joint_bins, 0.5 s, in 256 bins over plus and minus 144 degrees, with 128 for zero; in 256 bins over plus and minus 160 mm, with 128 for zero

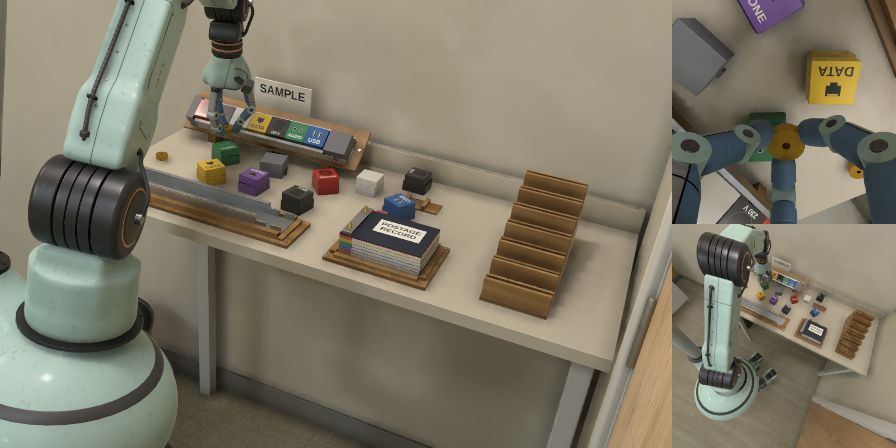R joints -36 28 83 -7 60 -98, 439 324 103, 1 1 -100, -73 68 0, 19, tips 0 -17 146, 16 10 146, -15 8 146. Torso joints 190. Base. Camera -449 -803 698, 64 59 -49, 70 -71 7

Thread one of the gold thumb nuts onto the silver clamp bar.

141 120 139 130 123 104 7 128 128 128 128 128 128 128 128 128 128 128 128 128
